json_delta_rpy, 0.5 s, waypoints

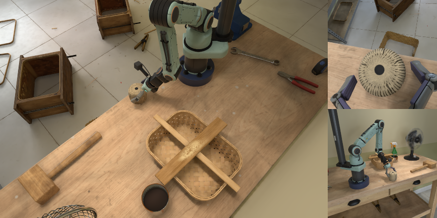R 148 -249 49, -21 -60 -78, -94 33 0, 92. Camera 752 -95 854, -54 -4 -84, -2 100 -4

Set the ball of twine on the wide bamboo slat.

{"arm": {"position": {"x": -0.5, "y": -2.3, "z": -15.2}, "rotation": {"roll": 0.1, "pitch": -0.1, "yaw": 0.1}}}
